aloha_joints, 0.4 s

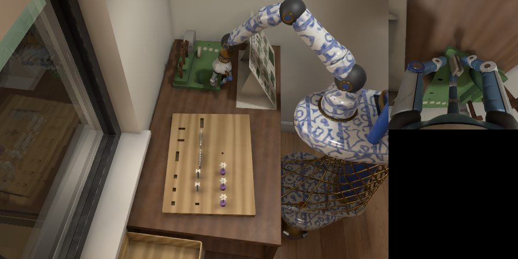R joints 25 48 4 92 1 30 -20, 582 -205 61, 20 -3 -98, 98 -6 20, 31, tips 0 -24 147, 20 11 147, -21 12 147. Torso joints 548. Base. Camera 485 1036 1299, 11 -60 -79, -99 -13 -4
[0.440, 0.831, 0.061, 1.601, 0.010, 0.516, -0.350, 0.22, 0.000, -0.024, 0.147, 0.020, 0.011, 0.147, -0.021, 0.012, 0.147, 0.548, 0.000, 0.000, 0.000]

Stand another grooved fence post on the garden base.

[0.431, 0.751, 0.061, 1.618, 0.012, 0.579, -0.338, 0.24, 0.000, -0.025, 0.147, 0.021, 0.011, 0.147, -0.021, 0.012, 0.147, 0.548, 0.000, 0.000, 0.000]
